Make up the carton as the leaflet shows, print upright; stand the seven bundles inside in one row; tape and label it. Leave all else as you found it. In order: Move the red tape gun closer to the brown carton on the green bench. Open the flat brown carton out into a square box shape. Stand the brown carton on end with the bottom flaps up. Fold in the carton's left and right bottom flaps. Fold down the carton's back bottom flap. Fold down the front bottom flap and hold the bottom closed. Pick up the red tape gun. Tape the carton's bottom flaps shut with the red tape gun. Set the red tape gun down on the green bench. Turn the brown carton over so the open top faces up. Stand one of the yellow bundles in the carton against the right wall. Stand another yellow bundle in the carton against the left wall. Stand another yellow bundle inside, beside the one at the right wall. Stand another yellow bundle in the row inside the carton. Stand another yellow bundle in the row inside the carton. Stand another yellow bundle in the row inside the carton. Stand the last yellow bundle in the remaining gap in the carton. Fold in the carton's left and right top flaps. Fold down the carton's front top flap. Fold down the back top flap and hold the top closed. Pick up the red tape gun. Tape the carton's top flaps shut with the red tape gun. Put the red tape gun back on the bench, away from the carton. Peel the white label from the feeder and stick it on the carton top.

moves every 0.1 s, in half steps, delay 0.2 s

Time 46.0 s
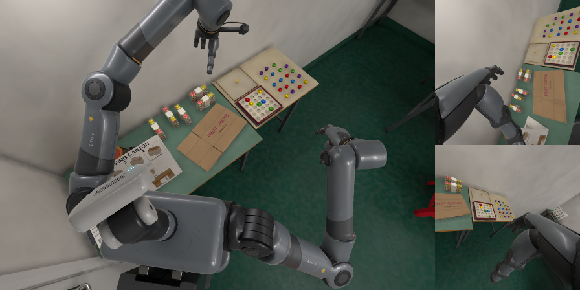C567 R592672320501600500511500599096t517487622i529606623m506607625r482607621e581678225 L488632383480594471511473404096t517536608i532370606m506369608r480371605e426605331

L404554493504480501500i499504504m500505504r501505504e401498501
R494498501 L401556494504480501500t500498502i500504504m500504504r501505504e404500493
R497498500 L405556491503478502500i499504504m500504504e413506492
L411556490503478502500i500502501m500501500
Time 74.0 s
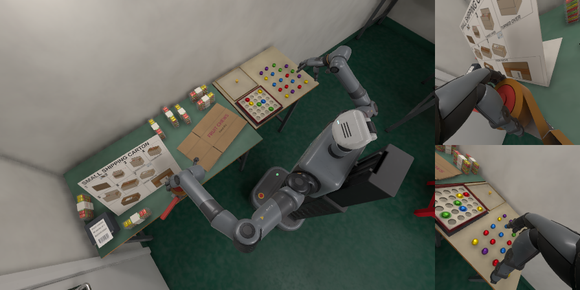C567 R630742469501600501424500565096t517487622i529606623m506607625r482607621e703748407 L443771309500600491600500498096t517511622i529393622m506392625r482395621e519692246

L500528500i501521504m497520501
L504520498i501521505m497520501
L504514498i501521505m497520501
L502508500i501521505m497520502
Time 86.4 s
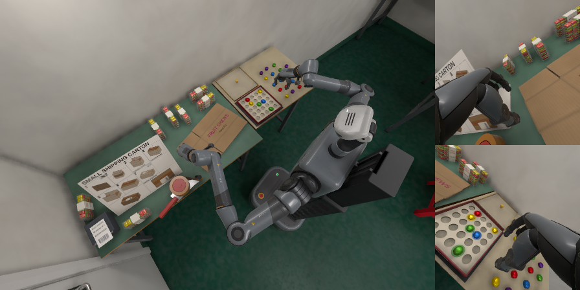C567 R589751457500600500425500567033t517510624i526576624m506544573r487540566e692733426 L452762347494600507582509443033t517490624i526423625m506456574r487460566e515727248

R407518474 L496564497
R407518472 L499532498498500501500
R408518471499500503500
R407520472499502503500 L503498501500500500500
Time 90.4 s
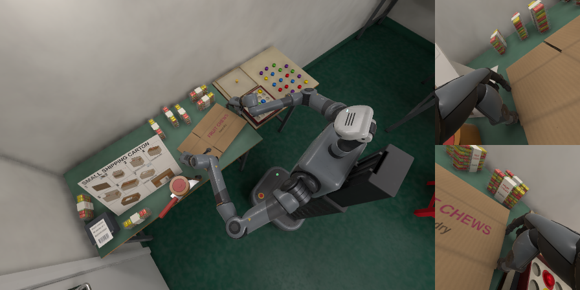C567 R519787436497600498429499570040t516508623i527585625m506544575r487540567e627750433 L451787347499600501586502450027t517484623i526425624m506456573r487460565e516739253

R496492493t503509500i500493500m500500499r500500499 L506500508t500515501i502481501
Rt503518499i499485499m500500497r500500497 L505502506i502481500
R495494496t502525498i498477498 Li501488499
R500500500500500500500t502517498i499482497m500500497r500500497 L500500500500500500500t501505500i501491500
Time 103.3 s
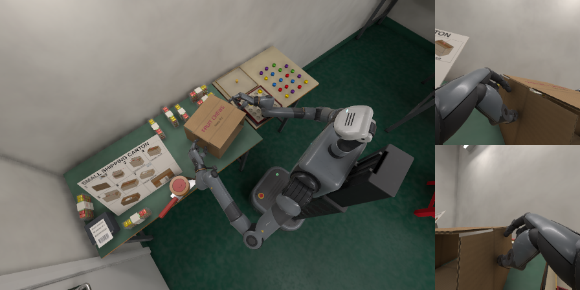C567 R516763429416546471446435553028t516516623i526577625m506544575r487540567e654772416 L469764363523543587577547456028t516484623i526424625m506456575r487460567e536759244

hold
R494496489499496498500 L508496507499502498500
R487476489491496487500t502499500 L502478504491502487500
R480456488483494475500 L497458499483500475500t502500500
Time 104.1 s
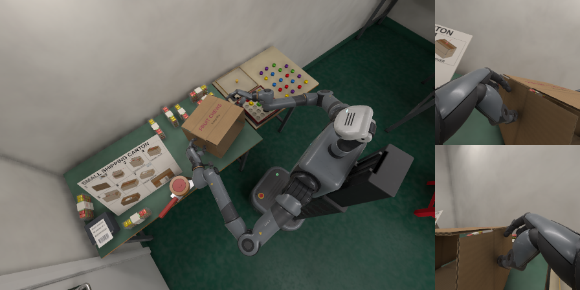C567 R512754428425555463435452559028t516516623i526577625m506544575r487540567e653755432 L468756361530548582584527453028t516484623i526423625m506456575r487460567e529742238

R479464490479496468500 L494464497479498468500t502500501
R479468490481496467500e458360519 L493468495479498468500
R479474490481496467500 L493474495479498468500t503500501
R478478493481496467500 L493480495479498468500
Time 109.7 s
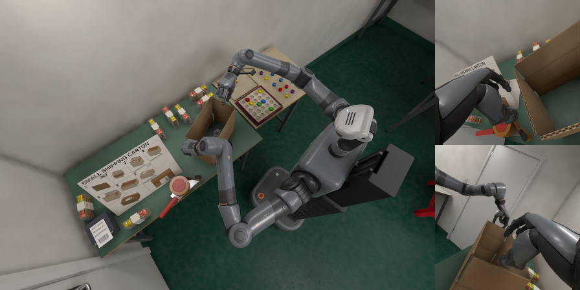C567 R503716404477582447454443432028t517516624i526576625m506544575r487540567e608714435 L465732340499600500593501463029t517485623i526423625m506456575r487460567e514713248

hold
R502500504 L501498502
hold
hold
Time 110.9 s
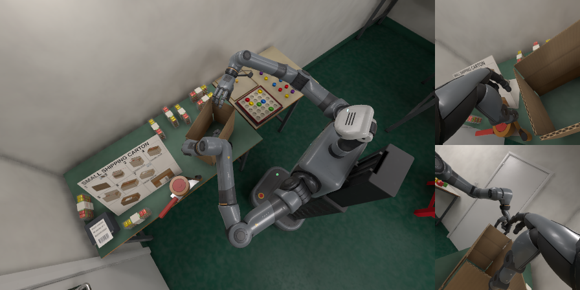C567 R501715401473581447463441428096t517478617i531619614m506598616r484578614e604714433 L465732340499600500593501463029t517485623i526423625m506456575r487460567e514713248

Rm500506497r499511494
Ri500501500
hold
Rt500499498
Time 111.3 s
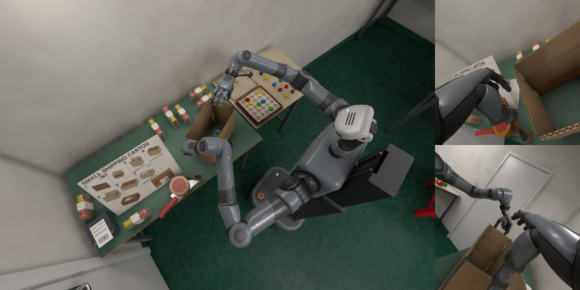C567 R501715401473581447463441428096t517465609i532629606m506631608r480628606e604714433 L465732340499600500593501463029t517485623i526423625m506456575r487460567e514713248

hold
R497516490500502500500 L503500505
R493544474 L506500515500502500500
R491550466500502500500 L507500523
R488526468 L511500526
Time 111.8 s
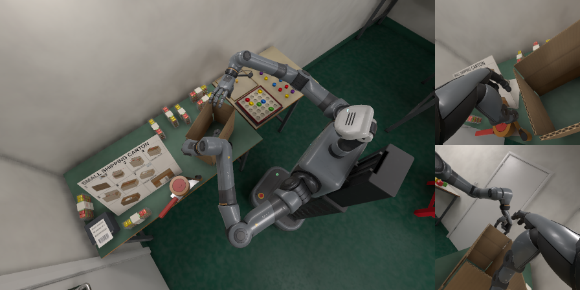C567 R501716400473581448463441428096t517463606i532630606m506631608r479631604e604715433 L465732340499600500593501463029t517485623i526423625m506456575r487460567e514714248

R486506469502500499500 L514500527
R486502464507500496500 L516502526
R489506461509500495500e487486493 L516504526t501499500
R490512463509500495500e490488494 L514506527
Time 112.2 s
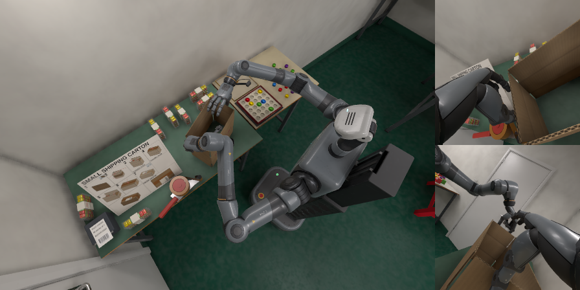C567 R499723394473581448462441429096t517463606i532630606m506631608r479631604e603719432 L467732345499600500593501462028t516484623i526423625m506456575r487460567e512716252

R491516466509500495500e490490494 L514510527
R491520469509500495500 L513514525t504499501
R491524469511500494500 L512518523t505499501
R492528471512500494500 L511522521t506499501
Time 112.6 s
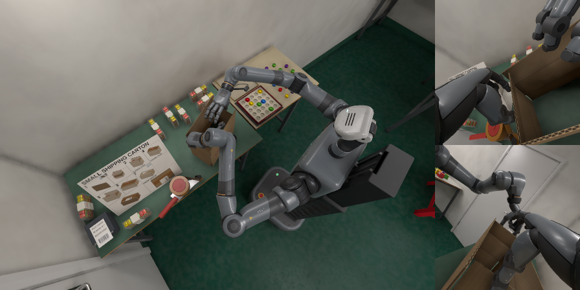C567 R496725386476586454460448424096t517463606i532630606m506631608r479631604e600716430 L470733351499600500592501462028t513484623i526423625m506456575r487460567e509718257

R494534471514500493500 L510526520t507499500
R493538474518500491500 L507528519
R492542480520500490500 L506528515t506498500
R492544484518500491500 L506528511t506498500
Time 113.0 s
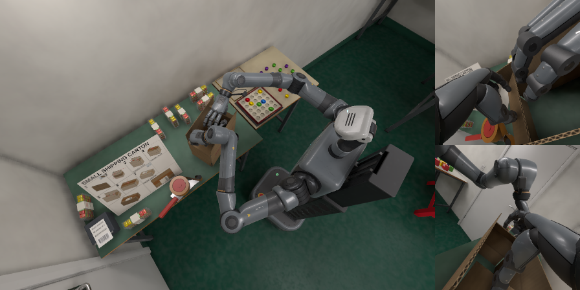C567 R495731380481591463458459419096t516463606i532630606m506631608r479631604e597714428 L472737355499600500592501462029t515485624i526423625m506456575r487460567e508720260

R494544488518500491500 L505528509
R495544491520502490500e485486488 L502530508
R497544495521502489500e484484486 L501526506
R496538497521500489500t502500500e481484481 L501516502t502499500
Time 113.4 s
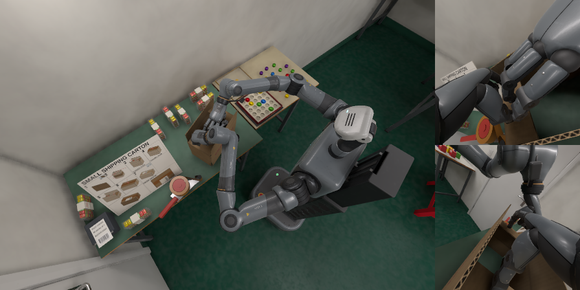C567 R493739377488597478456475414096t516463606i532630606m506631608r479631604e593712424 L473741357499600500592501462028t518484624i526423625m506456575r487460567e508723261

R497532499520500487500 L500508500t501499500
R500526500520502490500t502500500 Lt500499500i500501500
R502522499512500494500 Lt499499500
hold
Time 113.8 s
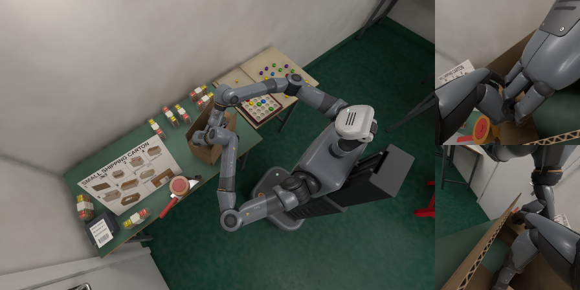C567 R493746376497600494454493412096t517463606i532630607m506631607r479631604e589707420 L474745358499600501592501462028t520484624i526423625m506456575r487460567e508723261

Lt500498500
R503508501502500499500 Lt500497500
hold
Lt500497500
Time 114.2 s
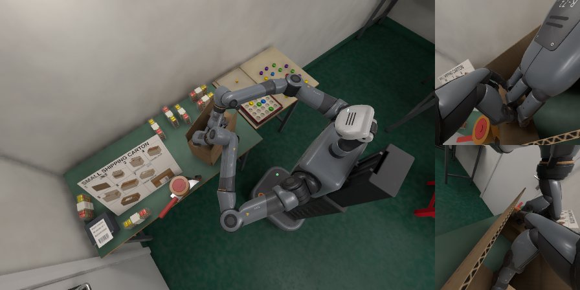C567 R493748376499600500453499412096t517463606i532630606m506631608r479631604e588706418 L474745358499600501592501462029t518485624i526423625m506456575r487460567e508723261

L499490498t500497500
L496454493
L494422489504502498500t500498500
L497426490511508494500t500498500
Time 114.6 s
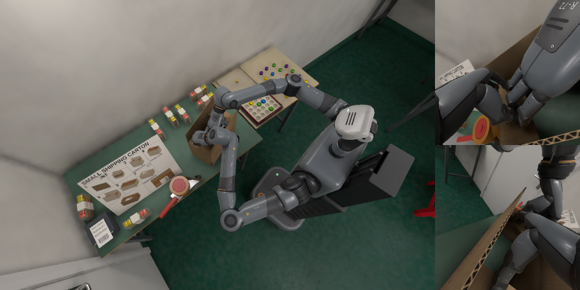C567 R493748376499600500453500412096t517463606i532630606m506631607r479631604e588706418 L474744358499600500592501462028t517484624i526423625m506456575r487460567e508723261

L501446493519516493500t499501500
L502468495528522488500
L501482497535526484500
R500506500499500498500 L502488499536528483500t500501500
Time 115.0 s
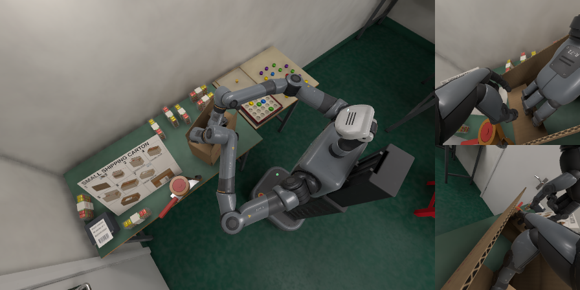C567 R493748376499600500453500412096t517463606i532630606m506631607r479631604e588706418 L473730356503600508590501456026t517482624i526424625m506456575r487460567e509719258

L503490501536528483500
Rt500500501 L504490503536530483500
R501506502 L503490501536528483500
L503490501536528483500
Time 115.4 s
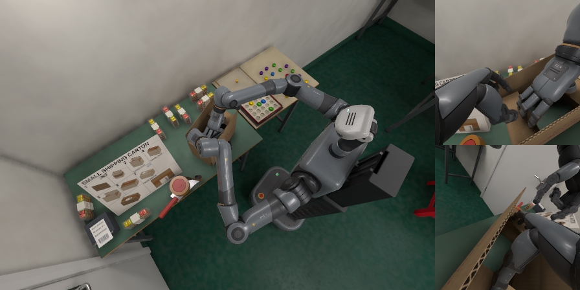C567 R493748376500600500453500412096t517463606i532630606m506631607r479631604e588706418 L474726357518593532579505440027t517483624i526424625m506456575r487460567e514725251

L503492501534528483500
Rt500500499m500499501 L504494503536530482500
L504494503533526485500
L501496502519514493500
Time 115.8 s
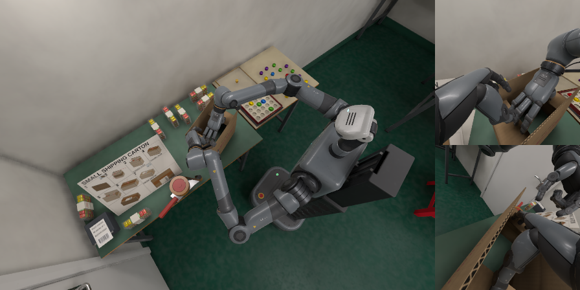C567 R493748376500600500453500412096t517463607i532630606m506632607r479631604e588706418 L476723357538578549566514426027t517484624i526424625m506456575r487460567e517737252

Rm500499501
hold
hold
hold
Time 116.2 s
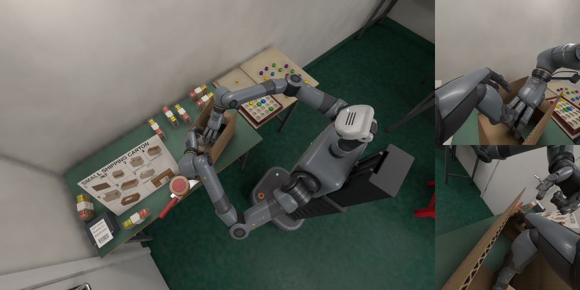C567 R493748376499600500453500412096t517463606i532630606m506632607r479631604e588706418 L477722358549567555558522422027t517484624i526424625m506456575r487460567e518744255

Rm500498501
hold
L499502503
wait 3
Lt501500500i500498500
Lt522489500i501485500m500500509r500501502
Rm500498502 Lt546468490i503465494m500485535r500500520
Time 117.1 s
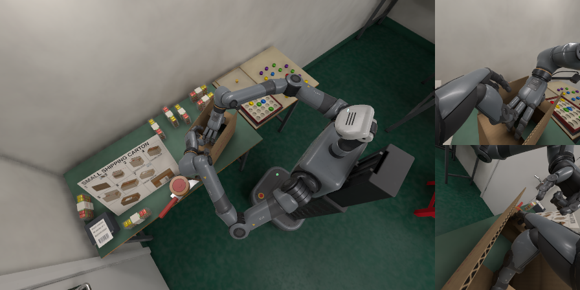C567 R493748376499600500453500412096t517463606i532630606m506631607r479631604e588706418 L477722358549568555558522422027t517484624i526424625m506456575r487460567e517743255

Lt552447474i506447481m500438548r498468549
Lt531434458i505453476m500397520r493416541
Lt497439459i504469479m500409495r491399510
Rt499500500 Lt486462474r493425483
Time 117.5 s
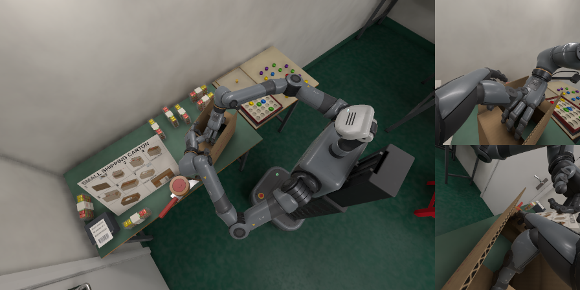C567 R493748376499600500453500412096t517463606i532630606m506631608r479631604e588706418 L477722358549568555558522422028t569447610i531381616m506425622r487450604e517743255

Lt488484489i501493493
Lt492495497m500493493r499490491
L500508500500502500500t496497498
L498526501499506498500
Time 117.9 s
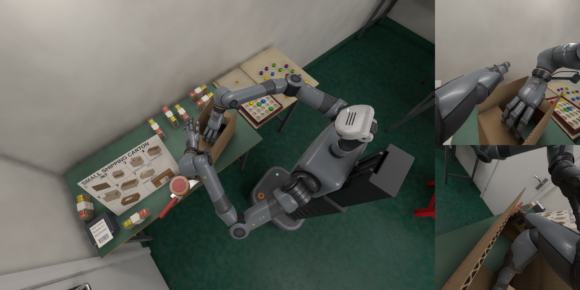C567 R493748376499600500453500412096t517463606i532630606m506631608r479631604e588706418 L477722358549568555558522422027t561399576i533359598m506352606r478359600e517743255

L496542502499508498500r500500499
Rm500497501 L496542502500508500500r500501500
L500534500t501500500
Rt501500500 L507524496500502500500r500501500
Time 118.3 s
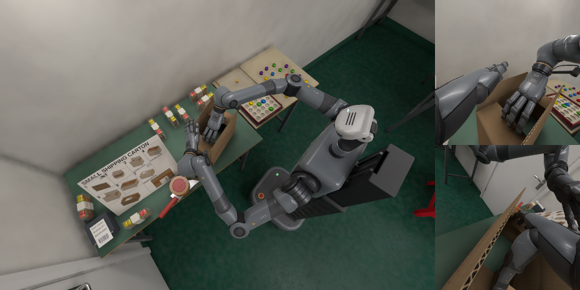C567 R493748376499600500453500412096t516463606i532630606m506631608r479631604e588706418 L477727358551567553556521420028t559397574i533358597m506347602r478355597e518745256

L515520490r500498498
Rm500498501 L522520486t498499500r500499498
L527520484t499500500r500499498
L528520481
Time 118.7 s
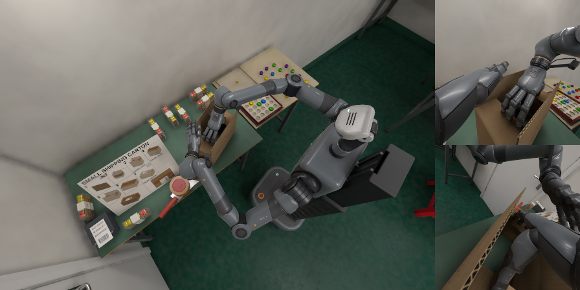C567 R493748376499600500453500412096t517463606i532630606m506631607r479631604e588706418 L478731357551568553553523419028t560397574i533358597m506347602r478356598e520748255

L528524481
L527528482t499500500
Rt499500500 L521528484r500503502
L512522492r500503503
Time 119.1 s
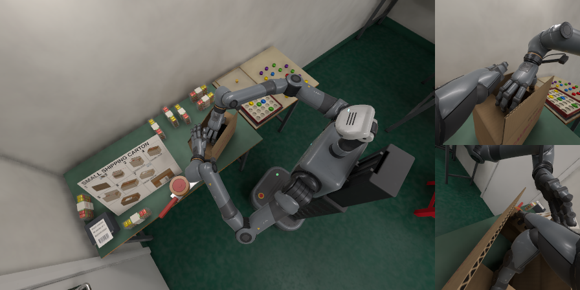C567 R493748376499600500453500412096t518463606i532630606m506631607r479631604e588706418 L485734353550568553553525419028t558397574i533358597m506347602r478353594e525751250

Lr500504503
L497514499r500503502
Rm500499501 Lr500502500
Lr500501499
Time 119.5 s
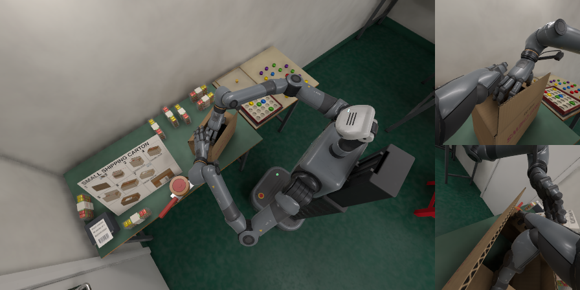C567 R493748376499600500453500412096t517463606i532630606m506631607r479631604e588706418 L487735351550568553553525419028t557397574i533358597m506347602r478355596e528752248

R502494508 Lr500500498
R507476517 Lr500501499
R512464523 Lr500503502
R514458522 Lr500503504
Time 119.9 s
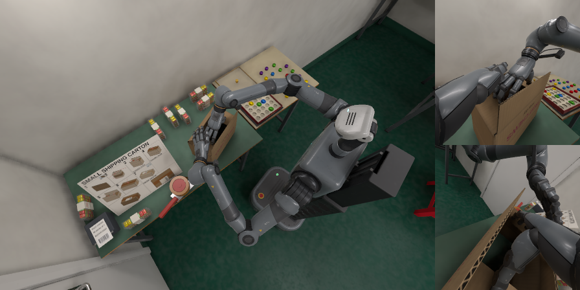C567 R494747377500600500453500412096t517463606i532630606m506631607r479631604e588706419 L487736351551568553553523418028t557397574i533358597m506347602r478353592e528753248

R516458523m500501500 L505510497r500503505
R518458527 L510516493r500503505
R519458528m500501499e519476515 L512520489494498489500r501505507
R522460529 L514520488488498481500e502492486
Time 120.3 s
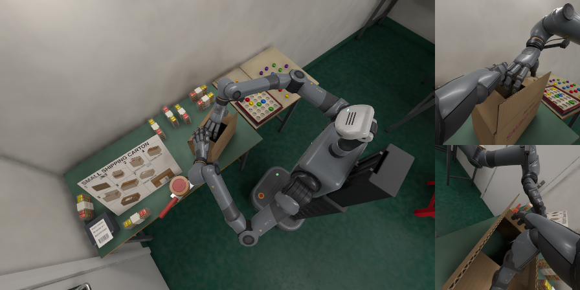C567 R497738382500600500453500412096t517463606i532630606m506630608r479631604e591703422 L488737351551568552553523418028t557397574i533358597m506347602r478353591e528753248

R523460531 L512512494481496472500r501506508e488474486
R521460532 L509498504473492465500
R522462534 L504488512467490463500
R523462531 L502484512465488462500r501508509
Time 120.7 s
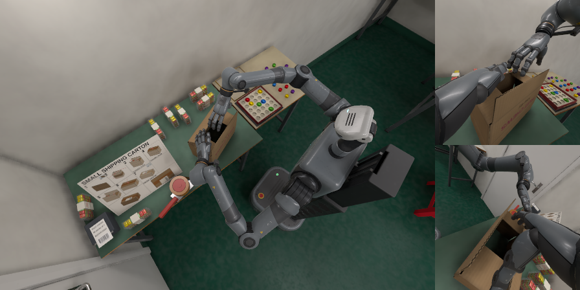C567 R502729389499600500453500412096t517463606i532630606m506631607r479631604e595699425 L490738349558566548556510418028t557397574i533358597m506347602r478353593e529751245

R523462531 L500486513462488461500r501508510
R523462531 L498490514460488462500r501509510
R514472522 L499496512469492471500r501508510
L500502504485496483500r501506507
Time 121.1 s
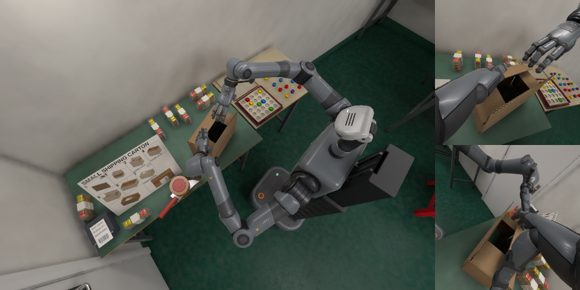C567 R507721395499600500453500412096t517463606i532630606m506631607r479631604e600696429 L491733352568562539561482423028t557397574i533358597m506347602r478354594e520739247

R500498500 Lr501506508
Lr501506507
hold
Rt509505504i500501499m500501500
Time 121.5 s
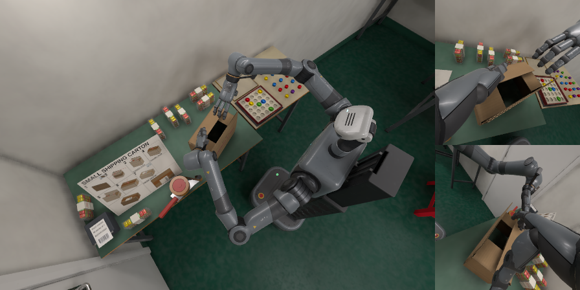C567 R509718397500600500453500412096t517463606i532630606m506631607r479631604e601695429 L491731353572560535561467428028t557397574i533358597m506347602r478355597e516734250

Rt537528511i501505497m500505501r500501499
Rt562565503i501508494m500510501r500503500
Rt557599481i501510492m500519495r499509496
Rt516611460i501506495m500516494r499509496 Lr500501500
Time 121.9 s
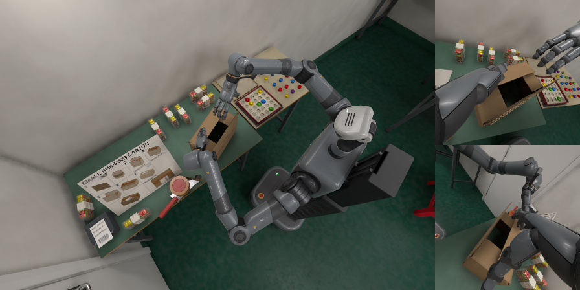C567 R509718397500600500453500412096t528469611i532631606m506633607r479631604e601695429 L490731353572560535561467428028t557397574i533358597m506347602r479360602e516734250

Rt482584463i500504497m500509495r499509494 Lr500501499
Rt470546479i500502498m500503498 Lr500500499
Rt482515494 Lr500500498
Rt492505498 Lr500499497
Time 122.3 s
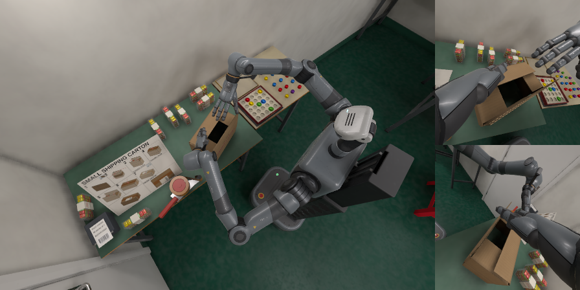C567 R509718397500600500453500412036t572594577i533641598m506652602r478643598e601695429 L490731353572560535561467428028t557397574i533358597m506347602r479360602e516734250

R504506495497510504500t496502499i500501499 Lr500498495
R510514488494522510500e543506532 Lr500497494
R515518485492530511500 Lr500497494
R518518482490532512500 Lr500498495
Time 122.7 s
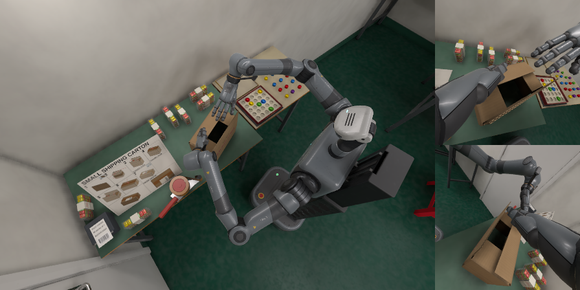C567 R509719396498600499449498414029t559603574i533643596m506653601r478644597e603695431 L491731353573559535561467428028t557397574i533358597m506347602r478357599e516734250

R515518481491530514500 Lr500496493
R515518481491530514500 Lr500500499
R516518483491530514500 Lr500500501
R516518483491530514500 Lr500502504
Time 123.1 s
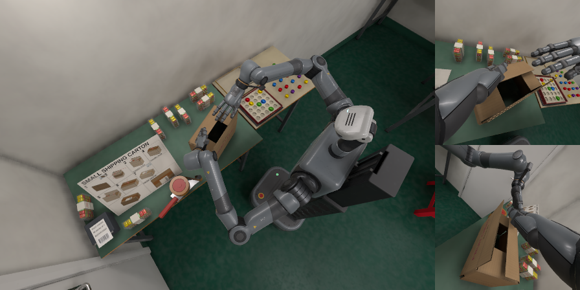C567 R513722393487599495431487429028t557603574i533643596m506653601r478644597e615697438 L491731353573559534561467428028t557397574i533358597m506347602r478353591e516734250

R515520481490532512500 Lr500502505
R515520481492532511500e541494510 Lr500503505
R517518480492530511500e536498508
R516518478491530514500e531508508 Lr500503505
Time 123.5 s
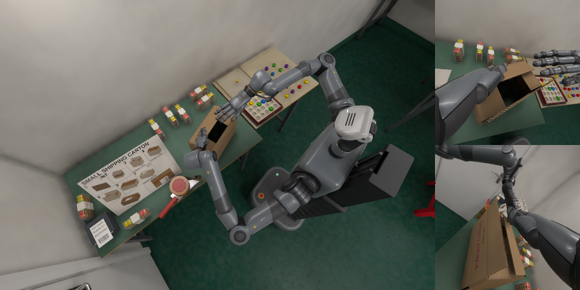C567 R516726389476597493418476449028t557603574i533643596m506653601r478644597e626697442 L491731353573559534561467428028t557397574i533358597m506347602r478353592e516734250

R517520480491530514500 Lr501504505
R516520478492530511500
R512520480492532511500
R510518479491530514500 Lr500503504
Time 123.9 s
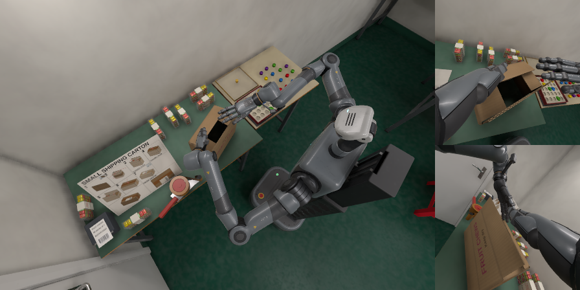C567 R520730384466594494411466470028t557603574i533643596m506653601r478644597e633699444 L491731353573559534561467428028t557397574i533358597m506347602r478353594e516734250

R508522476493528513500
R502528470494524510500 Lr501503505
R491538462497516506500 Lr501504505
R480550456e449544484 Lr501506507
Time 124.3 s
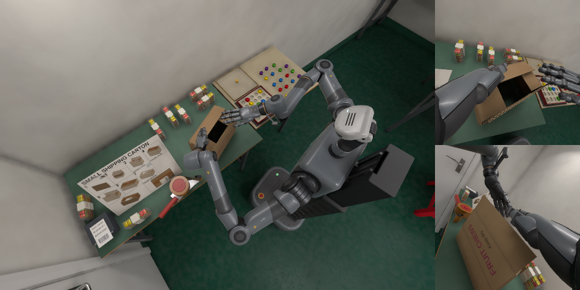C567 R522733380457590497410457490028t557603574i533643596m506653601r478644597e631710444 L491731353573559535561467428028t557397574i533358597m506347602r478354594e516734250

R481548467e460534484 Lr501504505
R490536485e486522494 Lr501506506
R498520496e500510500 Lr501505506
Ri500497504 Lr501505505
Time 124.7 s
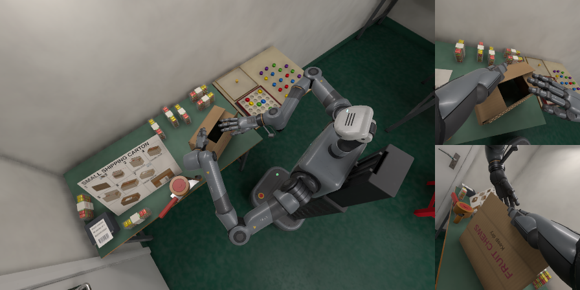C567 R518743372454589499411454498029t557603574i534644594m506653601r478644597e622720442 L490731353573559535561467428028t557397574i533358597m506347602r478355596e516734250

R498510501 Lr501505506
hold
Ri499494507
R482510509i499493508
R462514518i499493508 Lr501504504
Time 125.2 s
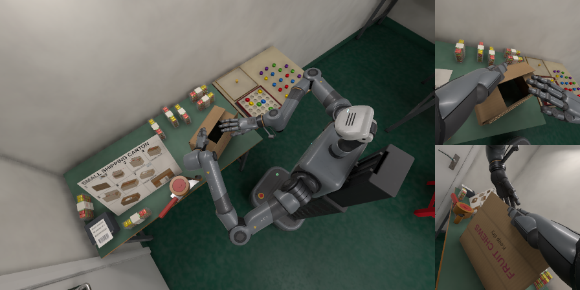C567 R519744372453588498412453498030t557603574i534646592m506654601r478644597e622721441 L491731353572560535562467428028t557397574i533358597m506347602r478355597e516734250

R450522521m500499500
R447532523
R452542520i499494507 Lr501505505
R459556517m500499501e481518490 Lr501506506
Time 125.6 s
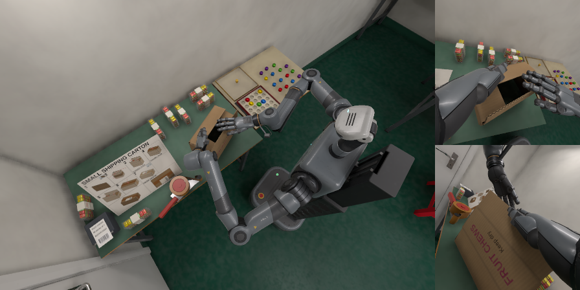C567 R512745374453588498412453498029t557603574i534644594m506653601r478644597e620722440 L491731353572560535562467428028t557397574i533358597m506347602r478355596e516734250

R465570511501500493500m500501500e483522489
R472580503m500501500e484530486 Lr501505505
R480568497i499494508m500499501 Lr501504504
R490554494t499500500i499494508m500499501 Lr500502502
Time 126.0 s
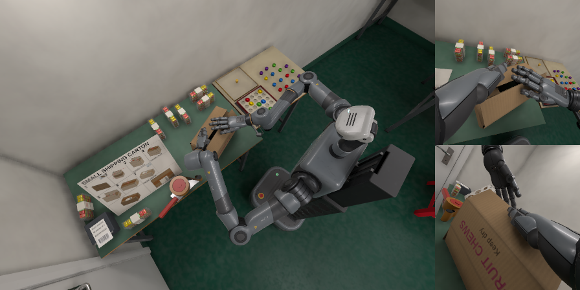C567 R504752378452588498412452499029t557603574i533644595m506653601r478644596e617726439 L491731353573560535561467429028t557397574i533358597m506347602r479359600e516734250

R497538495i499494507m500499501 Lr500501501
R498526496t501500500i499491509 Lr500500501
Ri499494506 Lr500498499
Rt503499501 Lr500495495
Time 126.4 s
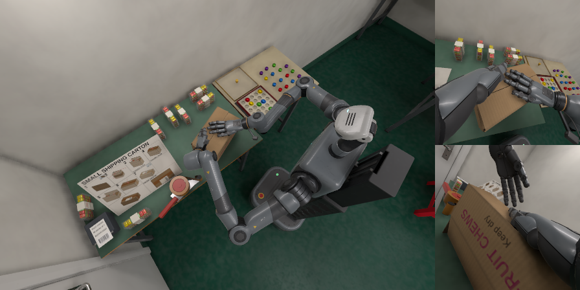C567 R502760378452588498412452499027t554604574i533643597m506653601r478645596e616732437 L491732353574559534561465429028t557397574i533358597m506347602r479361602e516734250

Ri499496504
Rt502499501i499496503 L497484499
Rt503499500i499496503 L495458496
Ri499496503 L489438483r500499499
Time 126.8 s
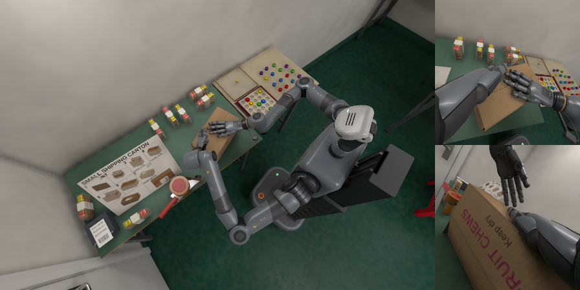C567 R502760378452588498412452499027t557603574i533641598m506653601r478644596e616732436 L491732353574558534560464429028t557397574i533358597m506347602r478357599e516734250

Ri500496502 L479432468
L481452472
Ri500496501 L491482487
Rt501500500 L496498497
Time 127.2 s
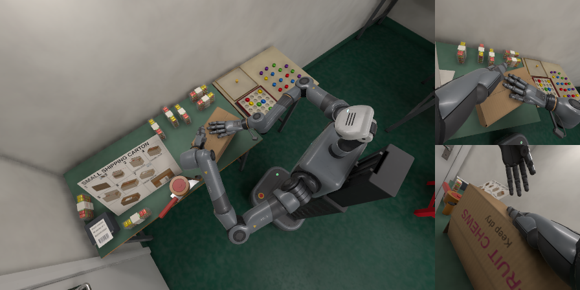C567 R502760377452588498412452499028t559603574i533642598m506653601r478644596e616732436 L489720349574558534560464429028t557397574i533358597m506347602r478356597e514729251

Ri500499501
Ri500501499
Rt503499500i500497504r500499502
Rt502499500 L496502500
